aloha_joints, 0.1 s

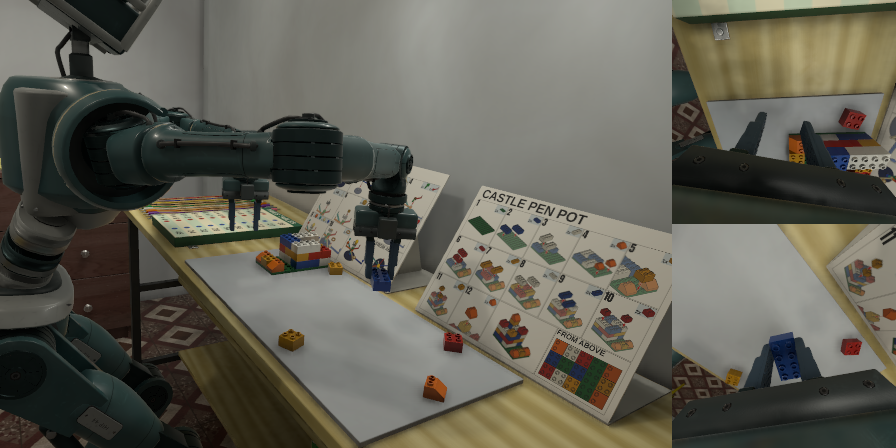R joints 103 61 -108 96 -84 84 -25, 473 -345 115, 0 0 -100, 85 -52 0, 30. L joints 86 37 -90 113 86 -89 149, 400 116 87, -1 0 -100, 96 -28 0, 48. Torso joints 309. Base. Camera -106 -1029 441, 55 80 -26, 83 -55 8
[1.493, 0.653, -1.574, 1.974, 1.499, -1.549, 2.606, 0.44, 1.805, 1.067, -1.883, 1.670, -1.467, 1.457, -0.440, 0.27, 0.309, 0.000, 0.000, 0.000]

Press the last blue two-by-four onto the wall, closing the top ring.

[1.505, 0.654, -1.600, 1.974, 1.499, -1.525, 2.607, 0.44, 1.788, 0.945, -1.868, 1.667, -1.455, 1.443, -0.404, 0.00, 0.309, 0.000, 0.000, 0.000]
